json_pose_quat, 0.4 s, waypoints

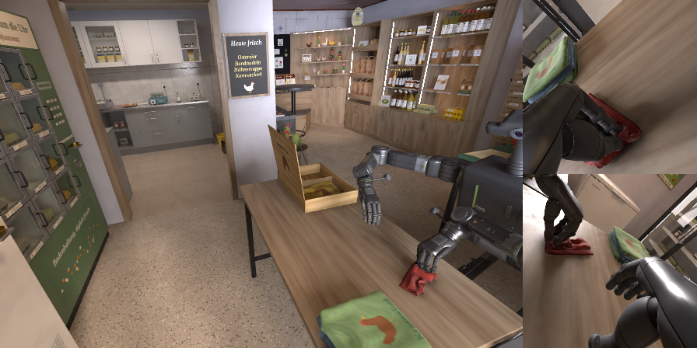R 500 -185 902, 12 29 -95, 35 88 31, 62, tips 15 8 124, 21 85 125, 4 85 125, -12 86 121, -28 88 109. L 441 27 826, 13 0 -99, -99 0 -13, 0, tips 15 -37 126, 21 -53 126, 3 -52 126, -12 -47 121, -28 -49 109. Base. Camera 1169 528 1543, -23 -88 -42, -96 28 -6
{"right": {"position": [0.500, -0.185, 0.902], "rotation": [0.031, 0.186, 0.970, 0.154], "gripper": 0.062, "thumb": [0.015, 0.008, 0.124], "index": [0.021, 0.085, 0.125], "middle": [0.004, 0.085, 0.125], "ring": [-0.012, 0.086, 0.121], "little": [-0.028, 0.088, 0.109]}, "left": {"position": [0.441, 0.027, 0.826], "rotation": [0.044, -0.707, 0.704, -0.045], "gripper": 0.000, "thumb": [0.015, -0.037, 0.126], "index": [0.021, -0.053, 0.126], "middle": [0.003, -0.052, 0.126], "ring": [-0.012, -0.047, 0.121], "little": [-0.028, -0.049, 0.109]}, "base": [0.000, 0.000, 0.000]}

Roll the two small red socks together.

{"right": {"position": [0.500, -0.185, 0.903], "rotation": [0.030, 0.189, 0.969, 0.154], "thumb": [0.015, 0.007, 0.124], "index": [0.021, 0.084, 0.126], "ring": [-0.012, 0.086, 0.122]}, "left": {"position": [0.442, 0.028, 0.829], "rotation": [0.024, -0.717, 0.696, -0.026], "thumb": [0.017, -0.059, 0.119], "index": [0.021, -0.042, 0.122], "middle": [0.004, -0.046, 0.123], "little": [-0.028, -0.050, 0.109]}}
